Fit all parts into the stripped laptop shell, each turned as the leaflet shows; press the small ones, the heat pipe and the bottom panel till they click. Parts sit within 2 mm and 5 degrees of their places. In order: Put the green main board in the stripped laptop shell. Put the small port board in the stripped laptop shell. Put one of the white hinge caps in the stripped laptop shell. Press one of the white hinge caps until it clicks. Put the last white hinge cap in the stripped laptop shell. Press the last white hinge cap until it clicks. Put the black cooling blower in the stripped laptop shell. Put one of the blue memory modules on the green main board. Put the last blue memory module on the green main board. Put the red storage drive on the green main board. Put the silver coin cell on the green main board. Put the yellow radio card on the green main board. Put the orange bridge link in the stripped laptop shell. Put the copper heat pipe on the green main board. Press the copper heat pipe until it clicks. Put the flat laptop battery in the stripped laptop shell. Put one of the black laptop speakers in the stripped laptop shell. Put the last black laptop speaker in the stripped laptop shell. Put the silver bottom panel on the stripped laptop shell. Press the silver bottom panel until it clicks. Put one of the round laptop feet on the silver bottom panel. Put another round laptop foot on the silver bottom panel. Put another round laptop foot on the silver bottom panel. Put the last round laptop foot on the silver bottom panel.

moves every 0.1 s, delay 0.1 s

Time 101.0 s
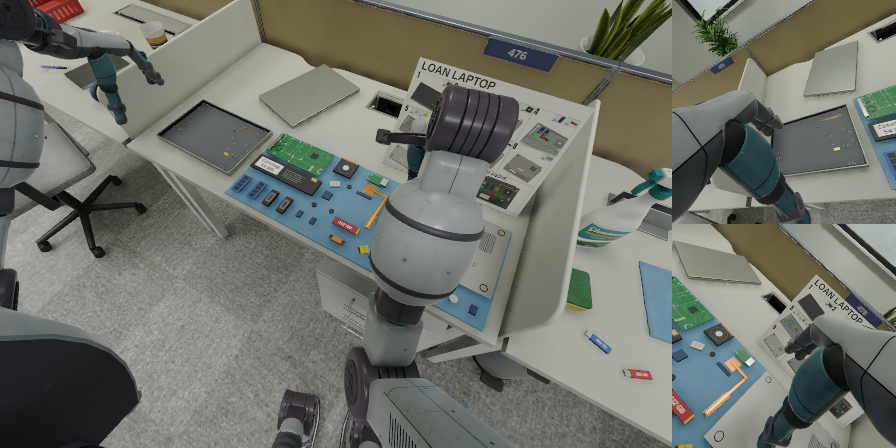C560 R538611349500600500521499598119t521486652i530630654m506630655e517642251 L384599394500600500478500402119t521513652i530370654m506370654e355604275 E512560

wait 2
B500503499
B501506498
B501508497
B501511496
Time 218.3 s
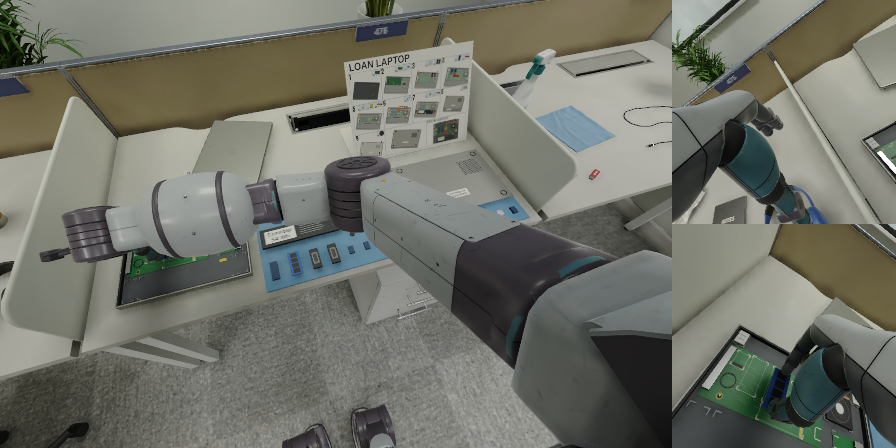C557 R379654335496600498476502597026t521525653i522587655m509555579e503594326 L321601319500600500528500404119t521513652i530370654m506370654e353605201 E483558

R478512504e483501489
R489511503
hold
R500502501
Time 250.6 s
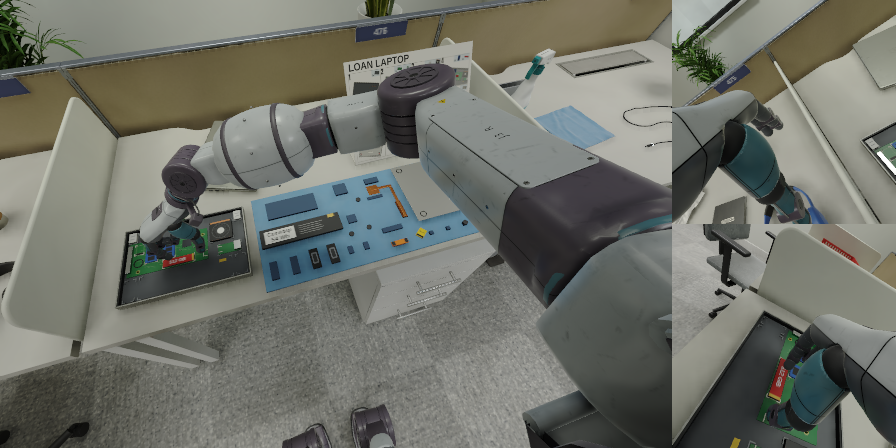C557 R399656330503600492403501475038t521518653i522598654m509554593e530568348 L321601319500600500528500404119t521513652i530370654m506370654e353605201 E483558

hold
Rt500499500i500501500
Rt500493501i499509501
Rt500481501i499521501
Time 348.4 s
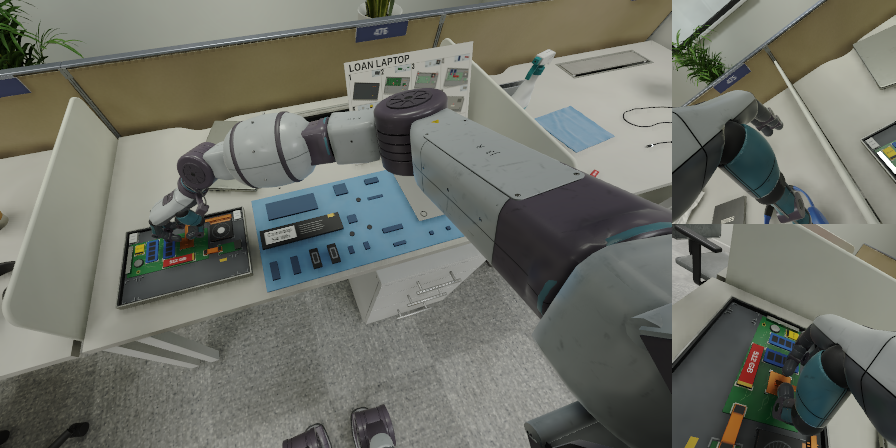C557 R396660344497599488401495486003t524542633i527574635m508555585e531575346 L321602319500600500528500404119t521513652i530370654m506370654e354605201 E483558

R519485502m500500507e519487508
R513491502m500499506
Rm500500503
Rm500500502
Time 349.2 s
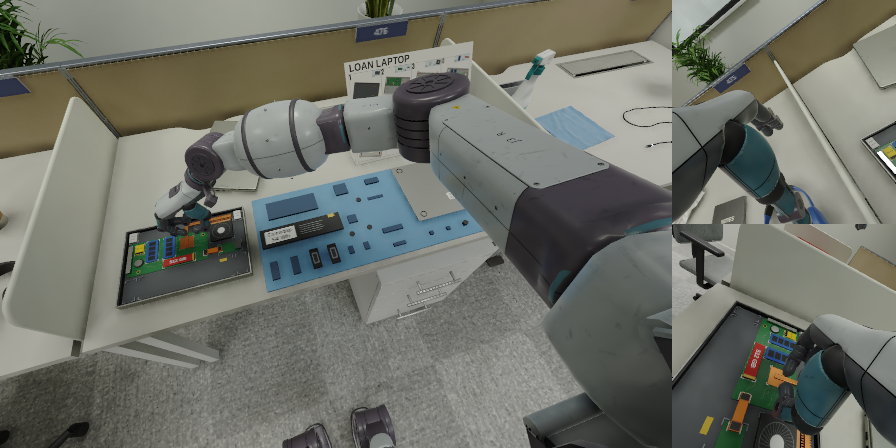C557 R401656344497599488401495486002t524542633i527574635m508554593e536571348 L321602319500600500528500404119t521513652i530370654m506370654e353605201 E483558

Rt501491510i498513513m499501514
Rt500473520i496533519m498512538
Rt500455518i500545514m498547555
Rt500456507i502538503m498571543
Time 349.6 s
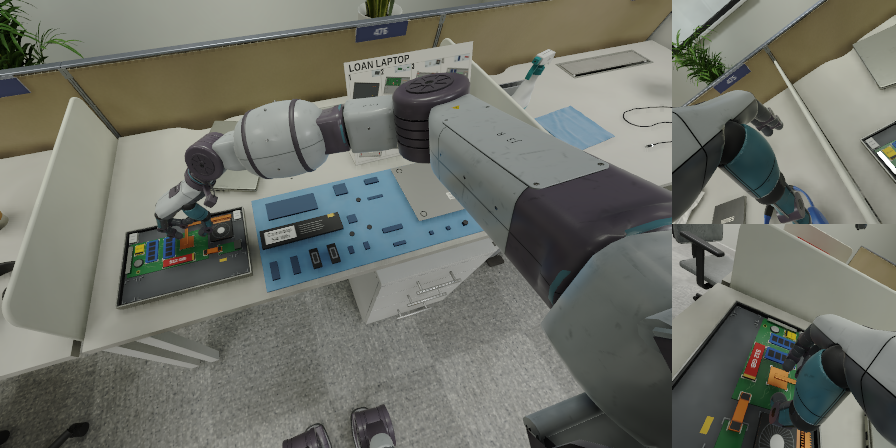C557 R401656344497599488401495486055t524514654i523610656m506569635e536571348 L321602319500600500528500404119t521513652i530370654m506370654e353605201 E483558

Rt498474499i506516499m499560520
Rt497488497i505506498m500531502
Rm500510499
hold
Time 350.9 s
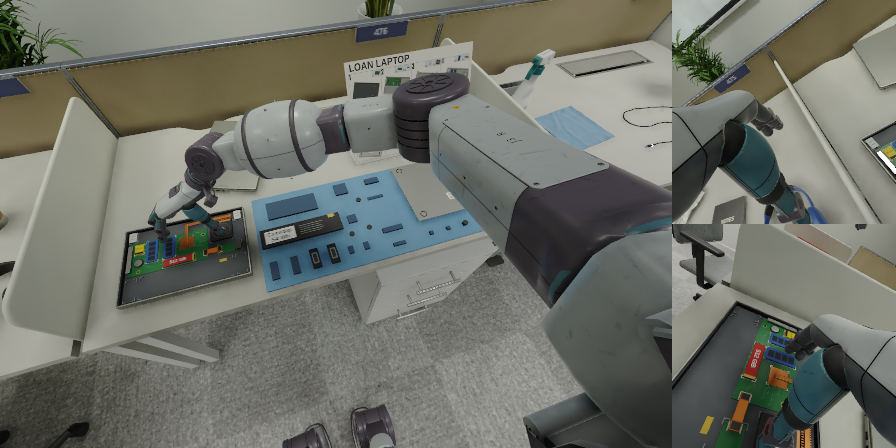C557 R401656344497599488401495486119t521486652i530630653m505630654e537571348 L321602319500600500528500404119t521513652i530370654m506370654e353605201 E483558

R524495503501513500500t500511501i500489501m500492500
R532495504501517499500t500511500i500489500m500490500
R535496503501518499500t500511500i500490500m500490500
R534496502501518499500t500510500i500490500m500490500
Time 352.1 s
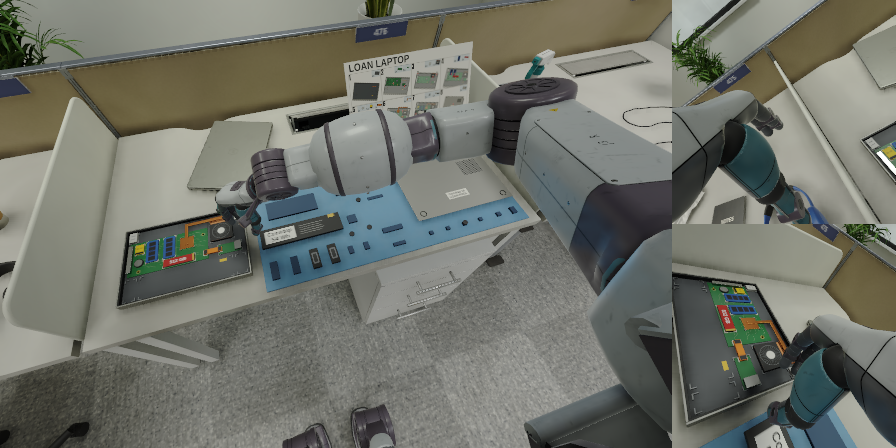C557 R440651348494600496417497556053t522521653i530594655m506596654e580573345 L321602319500600500528500404119t521513652i530370654m506370654e353605201 E483558

R534498503501518497500t501514498i500491499m500495499e523507491
R534498503501518497500t500501500i500499500m500499500e521506492
R533498504500518497500i500502500e520505492
R533499504500518497500t499494501e518504492
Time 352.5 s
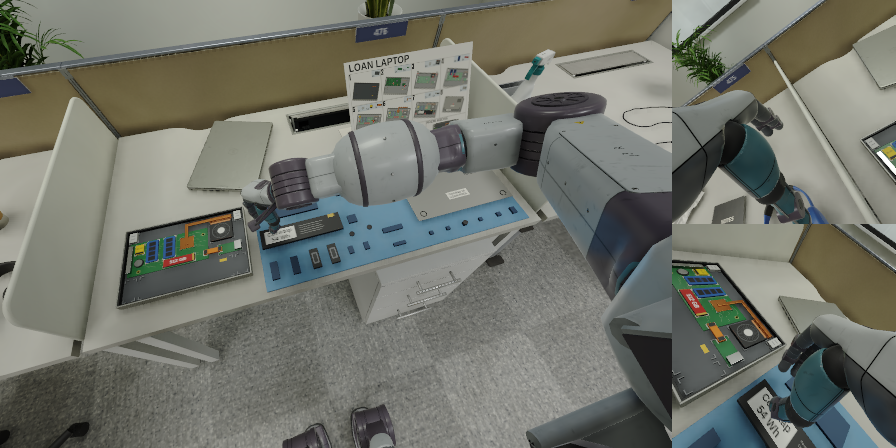C557 R454650350496600498435498576044t522527653i530590654m506592654e590575341 L321602319500600500528500404119t521513652i530370654m506370654e353605201 E483558

R533501503500518497500e517504492
R534503503500518497500e516504492
R532505503500518497500e514505492
R526510502500515498500e509507493
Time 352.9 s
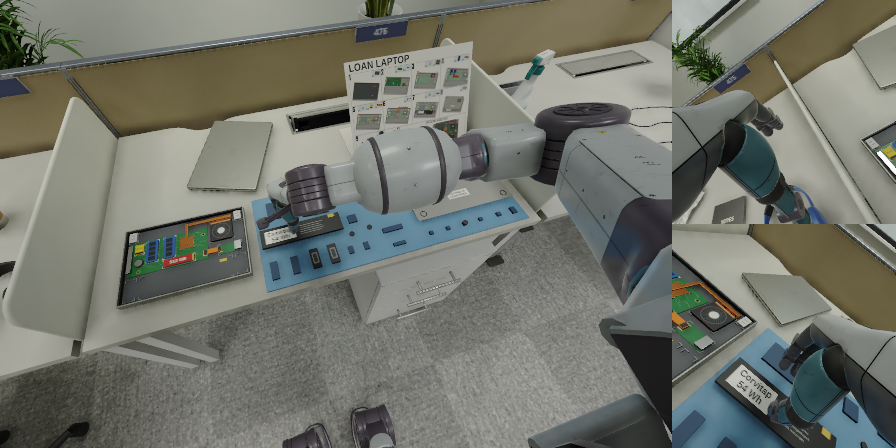C557 R469650352498600499457500590049t521523653i530593654m506593654e597577337 L321602319500600500528500404119t521513652i530370654m506370654e354605201 E483558

R518514501500512498500
R509511501
hold
R500500500500500499500
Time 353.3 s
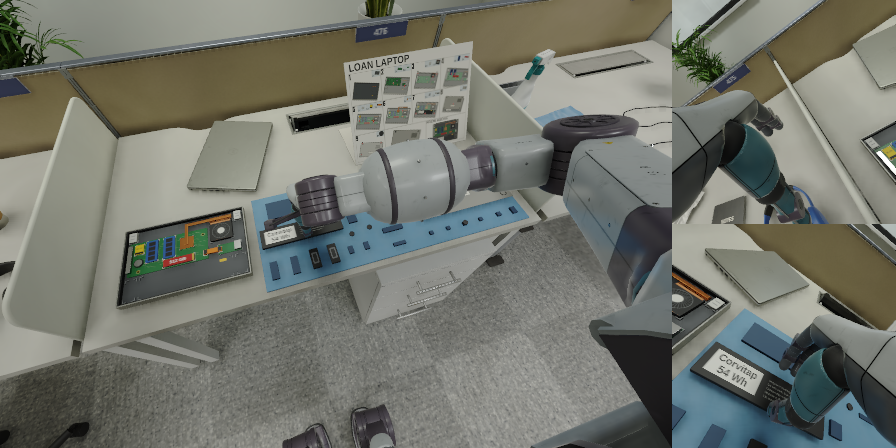C557 R475654352499600499470500595049t521523653i530593654m506593654e598580335 L321602319500600500528500404119t521513652i530370654m506370654e353605201 E483558

hold
Rt500503500i500499500m500499500
R498501500t500502500m501500500
R496502499t501510498i500494499m500497499
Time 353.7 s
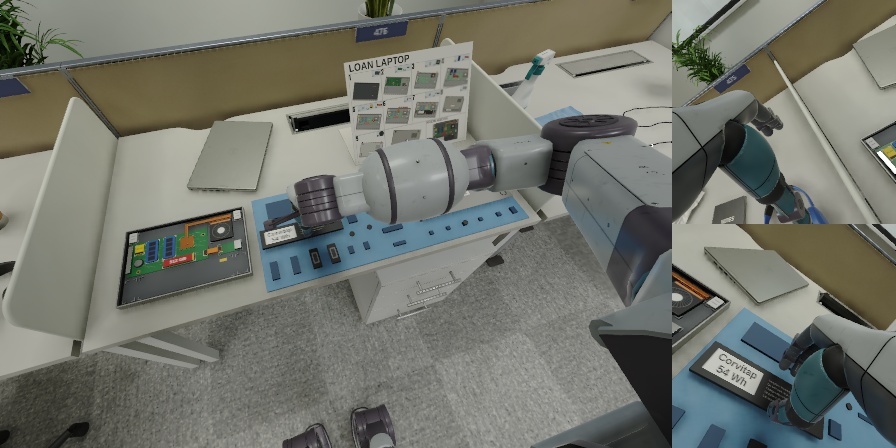C557 R475654352499600499470501595048t521524653i530592654m506593654e598580335 L321602319500600500528500404119t521513652i530370654m506370654e353605201 E483558

R495502499t500501500i500499500m500499500
R495502499t500502500i500499500
R496503499t500511498i500493499m500496499
R497504498t500499500i500500501m500499500
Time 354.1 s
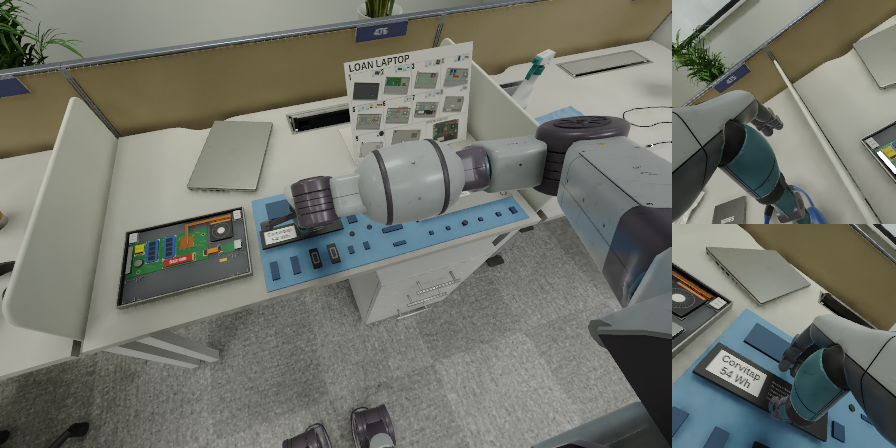C557 R473655352500600499470501595042t522529653i530590654m506591654e596581336 L321602319500600500528500404119t521513652i530370654m506370654e353605201 E483558

R498504499i500501501m500499501
R499504499
R499505500i500501500
R500505500
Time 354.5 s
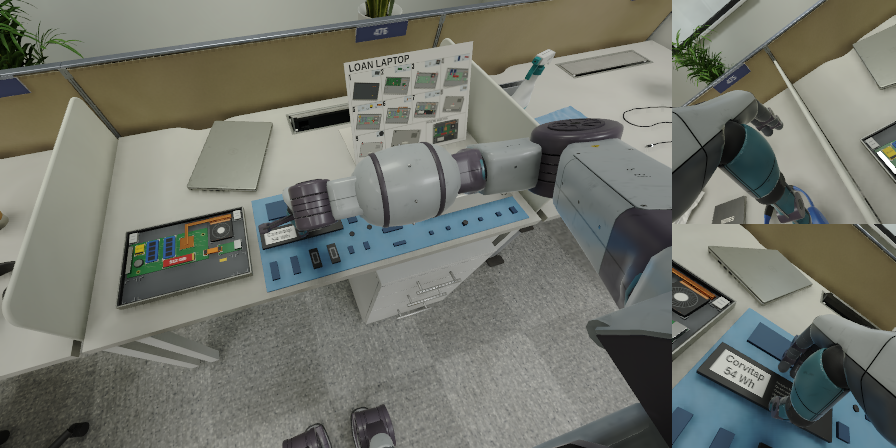C557 R472657351500600499470501595041t522528653i530589655m506590655e595582335 L321602319500600500528500404119t521513652i530370654m506370654e353605201 E483558

R500505500
R500505500
R500504500
R500503500
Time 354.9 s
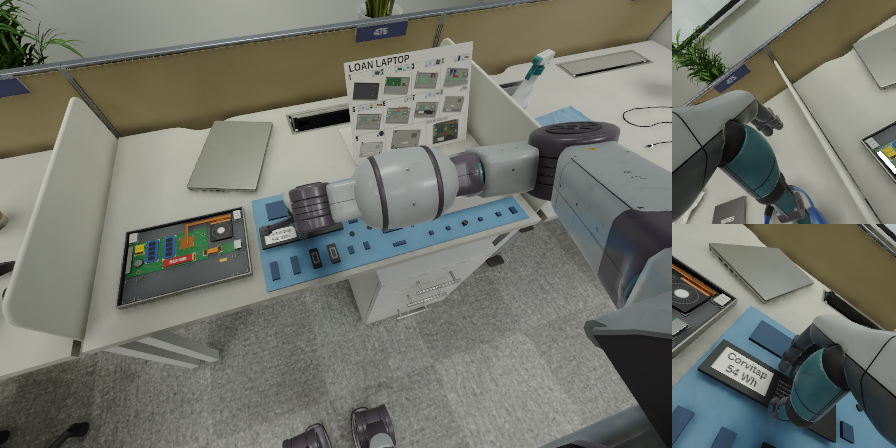C557 R472659351500600499470501595042t522527653i530589655m506590655e595583335 L321602319500600500528500404119t521513652i530370654m506370654e353605201 E483558

R500502500
R500502500
R500500500t500499501
hold
hold
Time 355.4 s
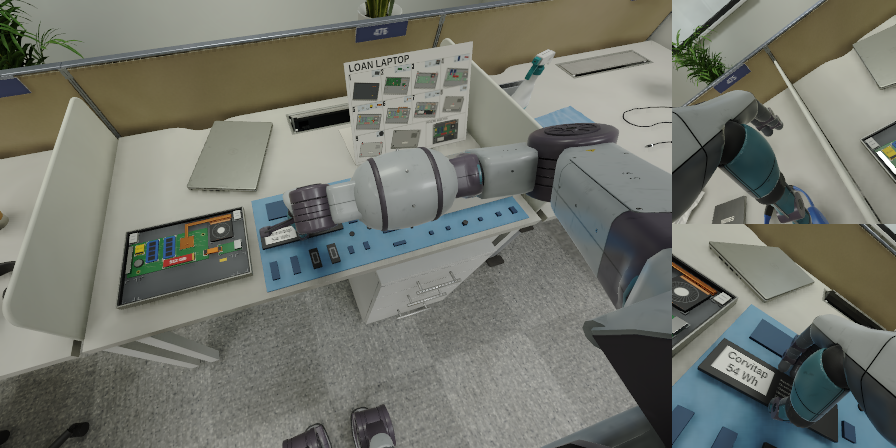C557 R472659351500600499470501595042t522527653i530589655m506590655e595583335 L321602319500600500528500404119t521513652i530370654m506370654e353605201 E483558

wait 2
Rt500499500
Rt500504500i500496500m500496500
Rt500506500i500494500m500494500
R500501500i500494500m500499500
Rt500501499i500494499
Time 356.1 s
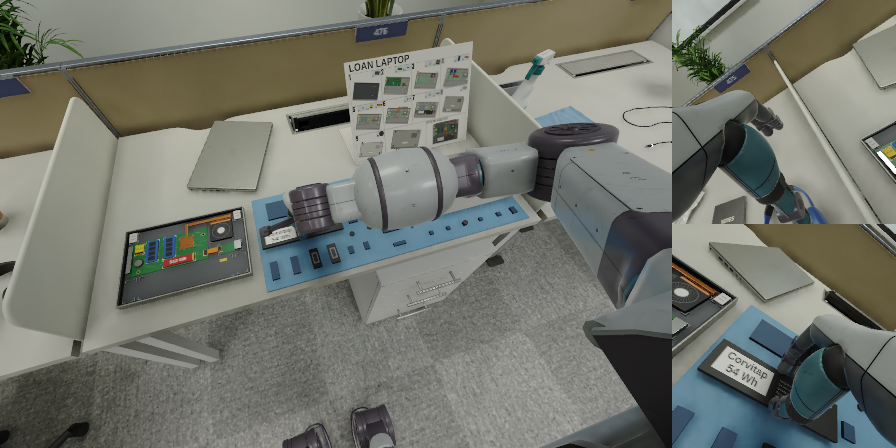C557 R472659351500600499470501595037t522529654i530585655m506588655e595583335 L321602319500600500528500404119t521513652i530370654m506370654e353605201 E483558

Rt500506498i500497499m500497499
Rt501513497i500493498m500494498
R501502500499500499500t501520496i500489497m500492498
Rt502522495i500488497
hold
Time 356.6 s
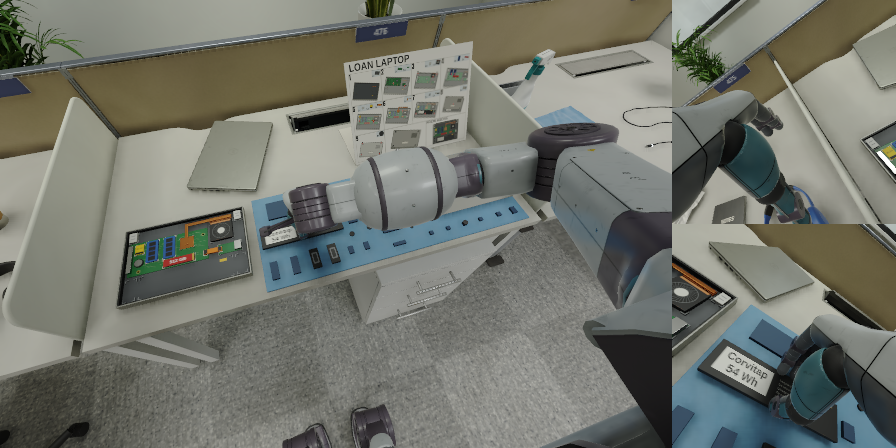C557 R472659351500600499470501595036t521529654i530584655m506587655e595583335 L321602319500600500528500404119t521513652i530370654m506370654e354605201 E483558

hold
hold
R500501500
hold
R500502500
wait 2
R499493500
R497486498
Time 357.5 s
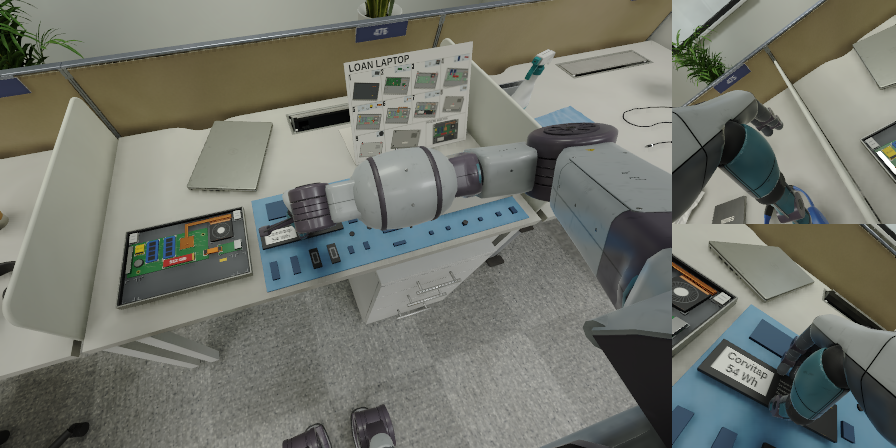C557 R472658351500600499470501595036t521529654i530584655m506588655e595583335 L321602319500600500528500404119t521513652i530370654m506370654e353605201 E483558

R485482493
R472483486e471502510
R459487480500501500500e457507512
R452491477e448511510
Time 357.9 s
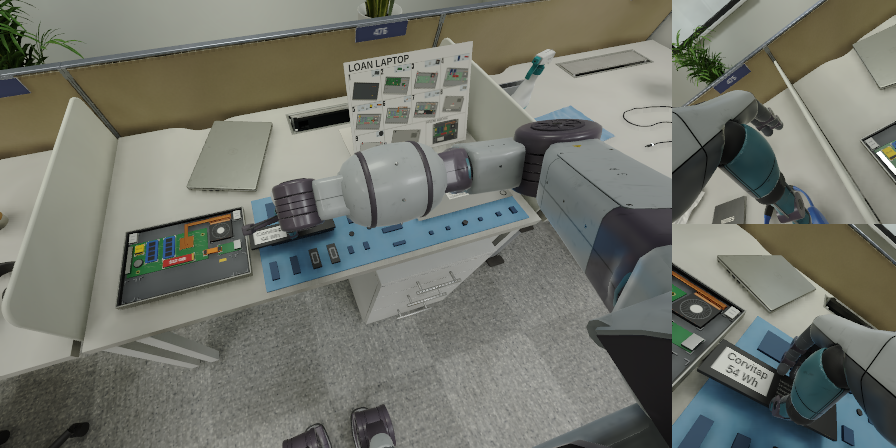C557 R462651346500600499471501596036t521529654i530583655m506588655e584584339 L321601319500600500528500404119t521513652i530370654m506370654e353605201 E483558

R448495476e444513507
R449497476e443513504
R449499475e443513501
R450500475e443512498
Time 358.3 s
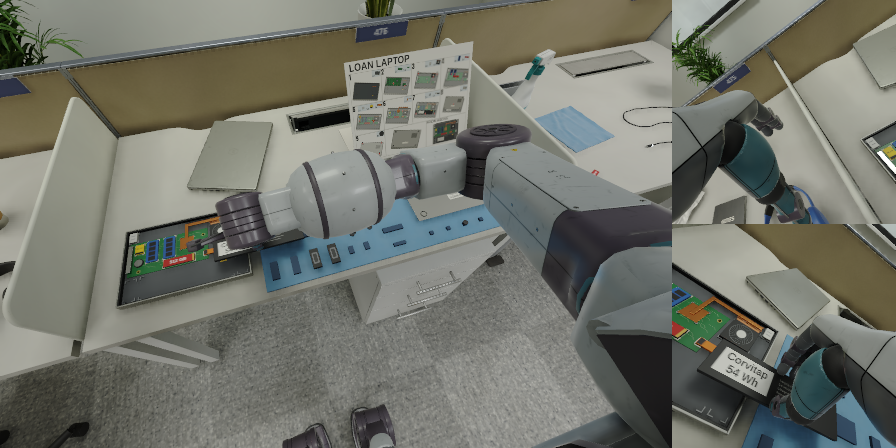C557 R440650336500600498471502596036t521529654i530583655m506588655e561590340 L321602319500600500528500404119t521513652i530370654m506370654e353605201 E483558

R449499476e444510495
R449500476e444509493
R449501476e445508490
R451502476e447508487
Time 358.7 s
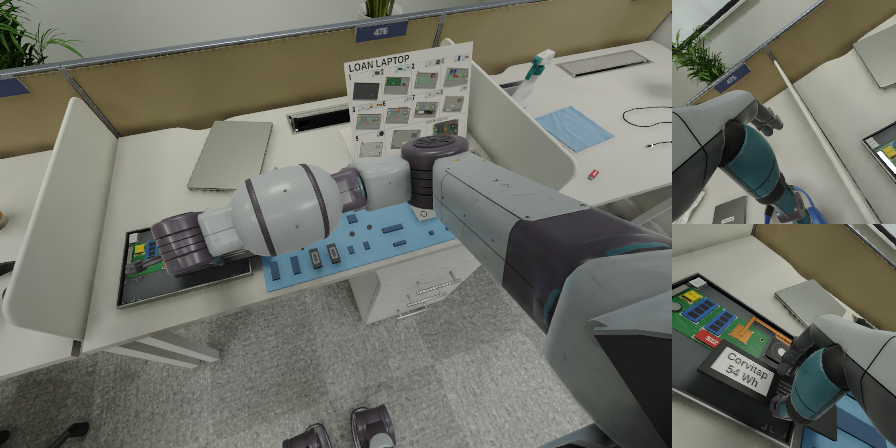C557 R419651326501600498471502596036t521529654i530583655m506588655e537594338 L321602319500600500528500404119t521513652i530370654m506370654e353605201 E483558

R455503478501500501500e452506486
R461507481e459506486
R473510487e473506488
R484512493e485506491
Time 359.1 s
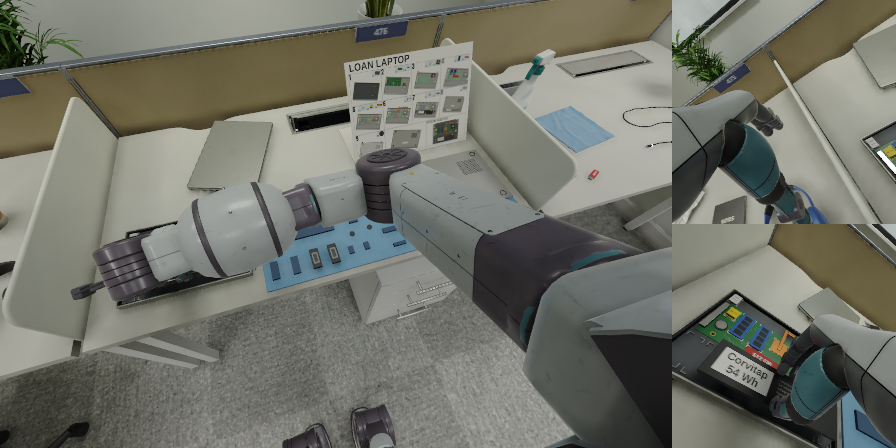C557 R402654318501600499471501596036t521529654i530583655m506588655e520596332 L321602319500600500528500404119t521513652i530370654m506370654e354605201 E483558

R494508497
hold
hold
hold
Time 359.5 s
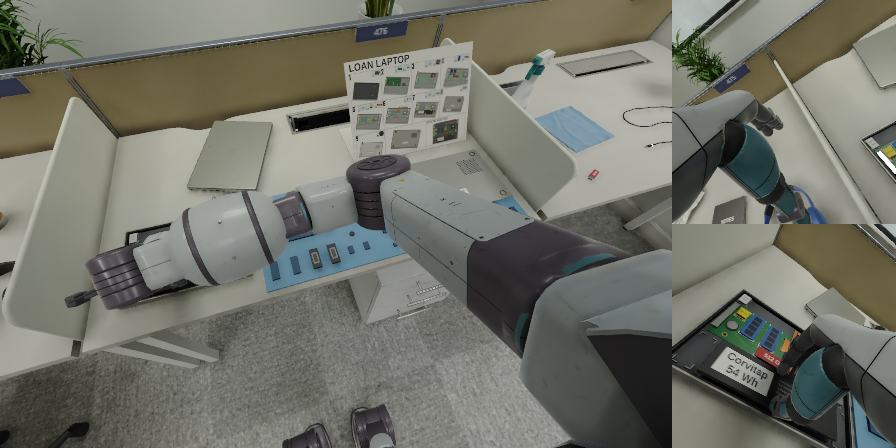C557 R401656318500600499471500596036t521529654i530583655m506588655e518597331 L321602319500600500528500404119t521513652i530370654m506370654e353605201 E483558

R500500500
R499502500501502500500
R499503499502503499500
R499504499502502499500
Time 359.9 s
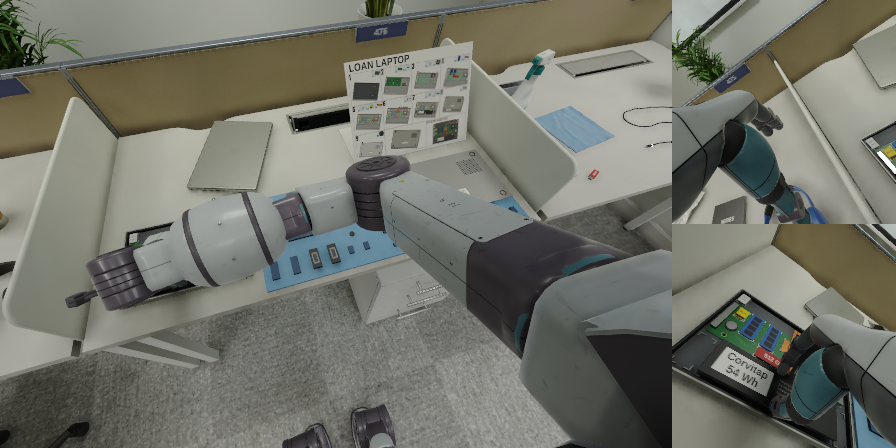C557 R400657317500600501473499596036t521529654i530583655m506588655e517598330 L321602319500600500528500404119t521513652i530370654m506370654e353605201 E483558

R500504500
R501504501
R501504500
R500503500
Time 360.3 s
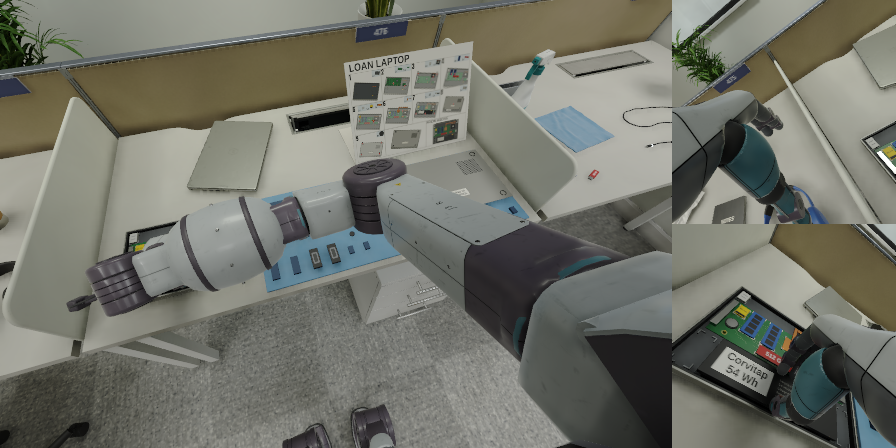C557 R400659317501600502474498597036t521529654i530583655m506588655e516599329 L321602319500600500528500404119t521513652i530370654m506370654e353605201 E483558

R500502500
R500501500
R500501500
R500501500
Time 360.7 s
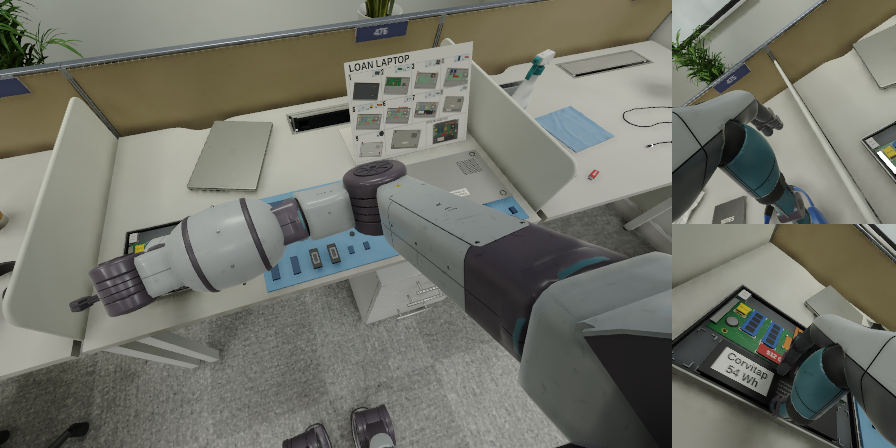C557 R400660318501600502474499597036t520529654i530583655m506588655e516599329 L321602319500600500528500404119t521513652i530370654m506370654e353605201 E483558

R500502499
hold
R500499500
hold
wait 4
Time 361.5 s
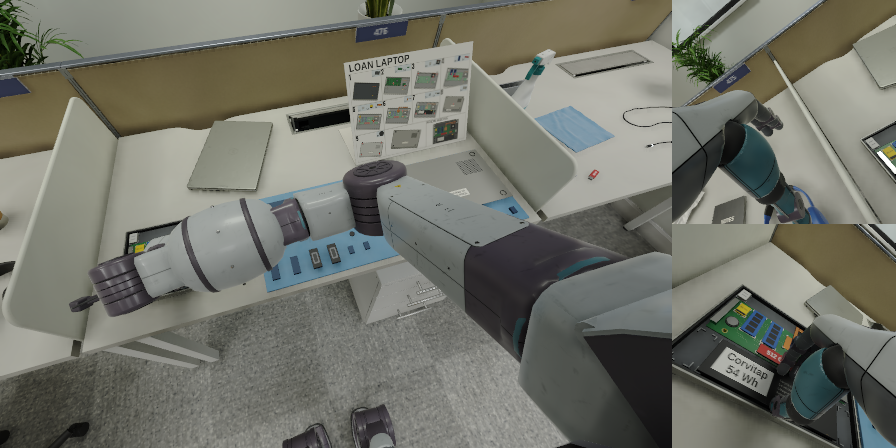C557 R400660318501600502474499597036t520529654i530584655m506588655e517600329 L321602319500600500528500404119t521513652i530370654m506370654e353605201 E483558

R500500500
Rt502516497i500492498m500493498
Rt501506498i500499499m500497498
Rt501500500i500503500m500500499
Rt501499500i500504500
Ri500504500
Rt501499500i500502500
R500500500m500499500
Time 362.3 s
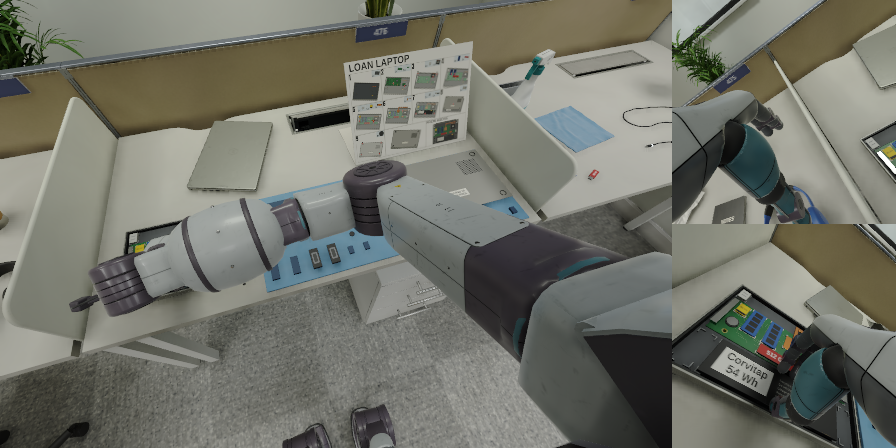C557 R400660318501600502474499597039t521529653i530588654m506588655e517600329 L321602319500600500528500404119t521513652i530370654m506370654e353605201 E483558

R500499501
hold
R500497500
R501491500
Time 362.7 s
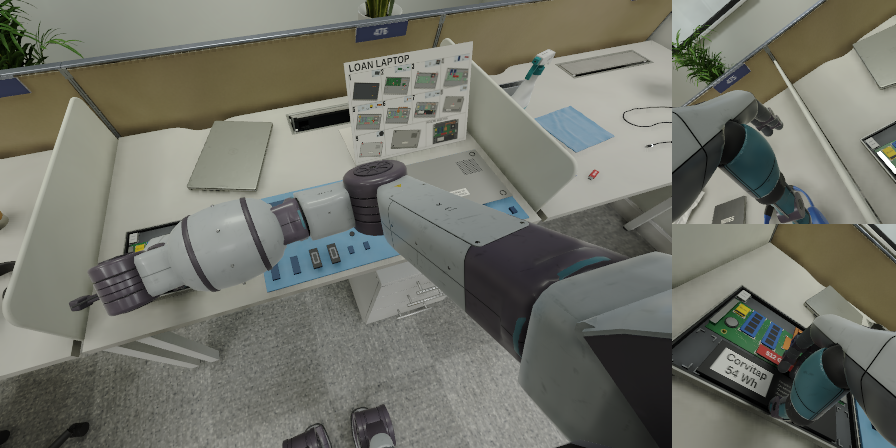C557 R400659318501600502474499597039t522528653i530588654m506587655e517599329 L321602319500600500528500404119t521513652i530370654m506370654e353605201 E483558

R504485501
R515488503
R524494504e521497509
R519499503
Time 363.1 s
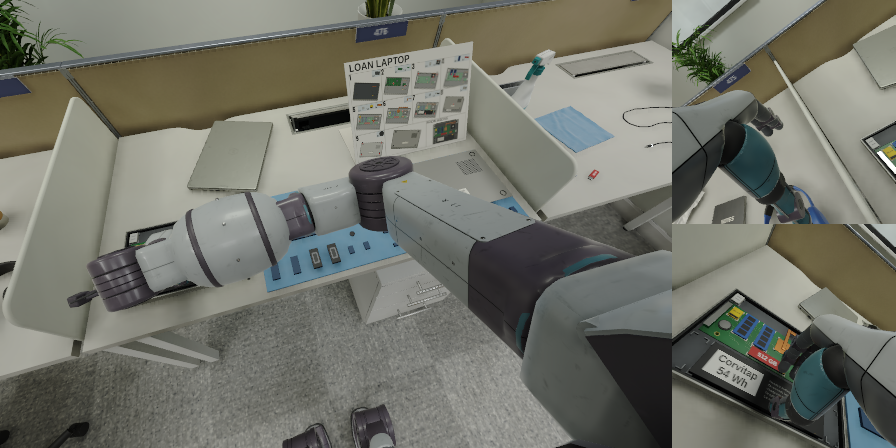C557 R406655319501600502474498597039t522528653i530588654m506587655e522598332 L321602319500600500528500404119t521513652i530370654m506370654e354605201 E483558

hold
hold
R499500500
hold
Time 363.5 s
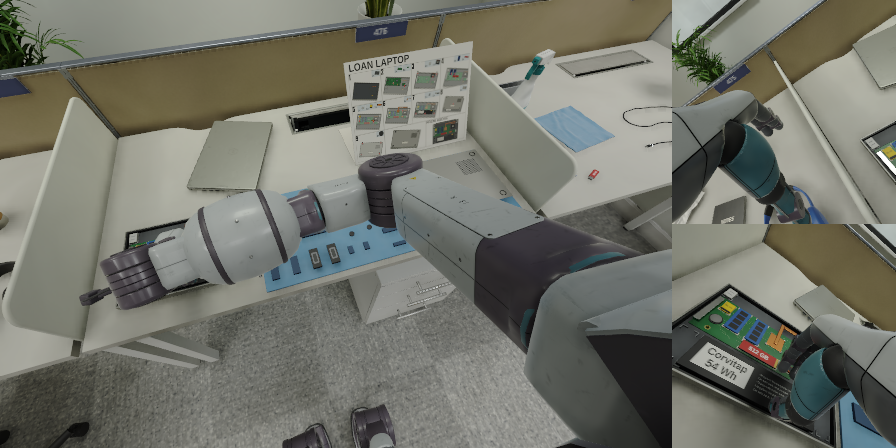C557 R408655319501600502474499597039t522528653i530588654m506587655e523598332 L321602319500600500528500404119t521513652i530370654m506370654e354605201 E483558

Rt499496501i499506502m500496497
Rt499483502i497520503m501480484
Rt500469501i494528501m502471464
Rt500465498i493532496m502474448
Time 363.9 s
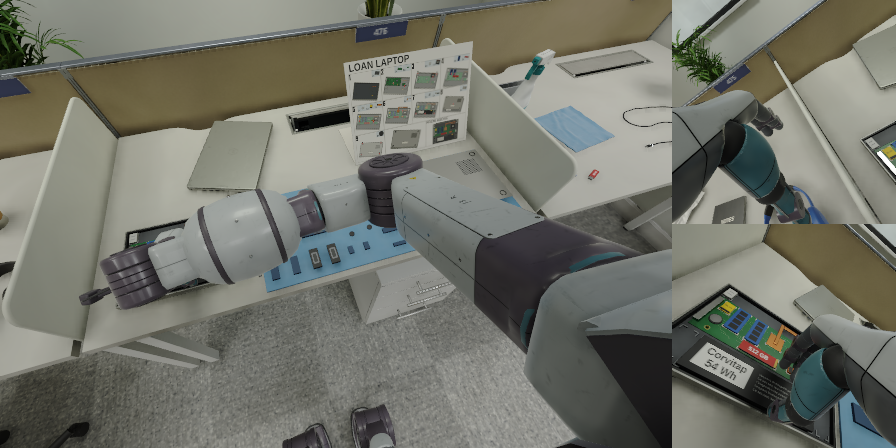C557 R408655319501600502474499597056t521511656i527608657m507566635e523598332 L321602319500600500528500404119t521513652i530370654m506370654e353605201 E483558

Rt501475496i495522495m502487462
hold
Ri499503499m500500493
Rm500501495
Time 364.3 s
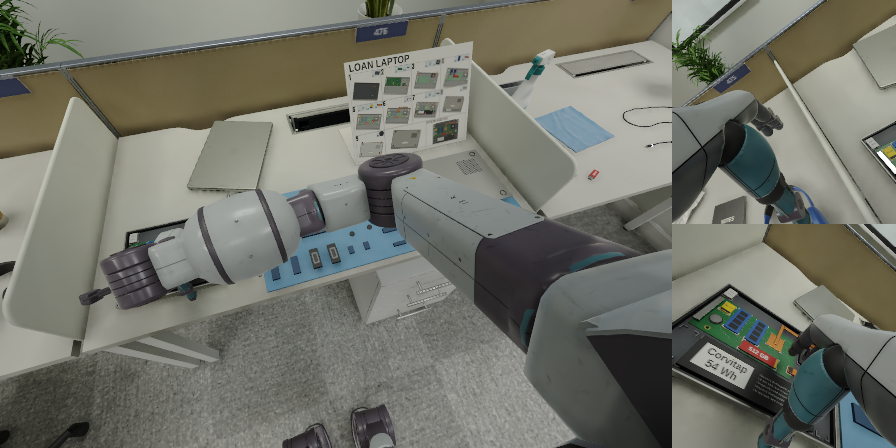C557 R408655319501600502474499597085t522487652i522630653m508553596e523598332 L321602319500600500528500404119t521513652i530370654m506370654e353605201 E483558

hold
hold
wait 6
R514499502t500508502i500491502
R529497504t500512502i500488502e528498508
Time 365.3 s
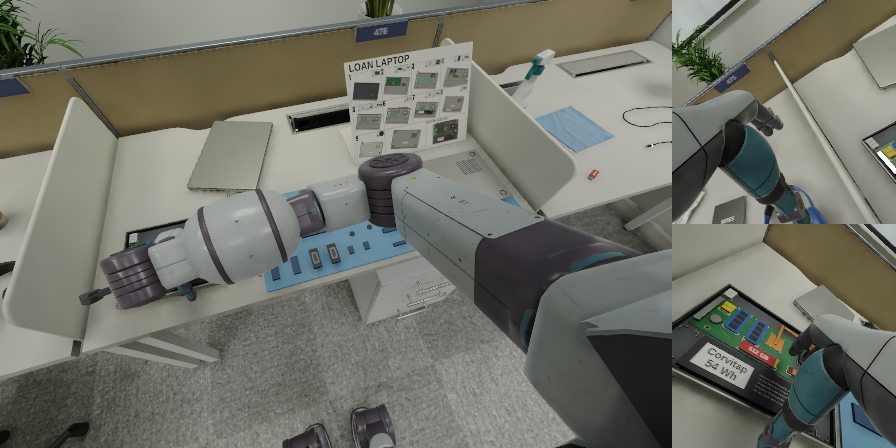C557 R408655319501600502474499597085t522486652i521629653m508554593e525598333 L321602319500600500528500404119t521513652i530370654m506370654e354605201 E483558

R542496507t500513501i500487501e541496511
R549495508t500512500i500489500e548495511
R554496508499500500500t499510500i500490500e554495510
R555496508t499510500i500490500e556493508
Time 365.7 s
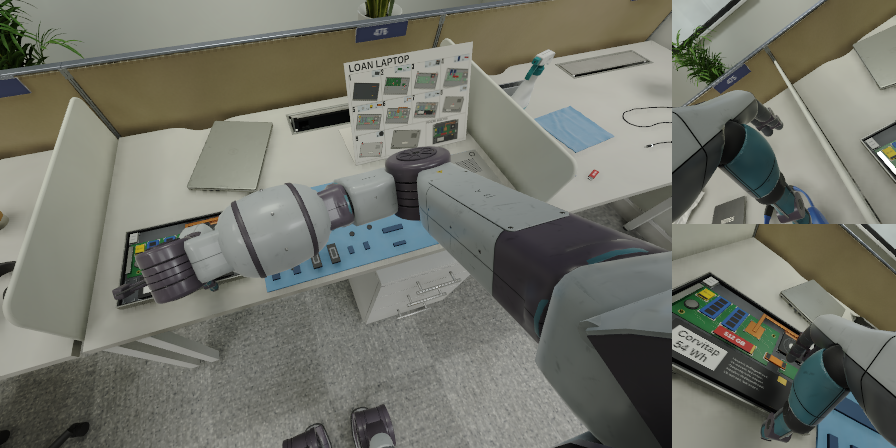C557 R426653322500600502474498596060t522503653i522612655m508554593e545596337 L321602319500600500528500404119t521513652i530370654m506370654e353605201 E483558

R555496508t500510500i500490500e556491506
R555495508499499499500t500510500i500495500e557489503
R555495508t500502500i500495500e558488500
R555495508t500502500e559486497
